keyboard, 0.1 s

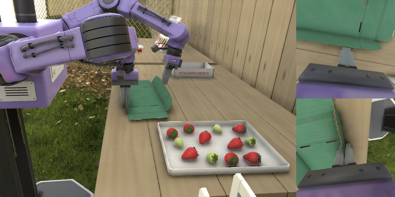R -77 350 821, 0 100 0, -99 0 -14, 5. L 81 319 986, -24 97 -3, -13 0 99, 0. Camera 364, 1 38 93, 100 -3 0

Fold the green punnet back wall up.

R> x5 L> a8 s1 l2
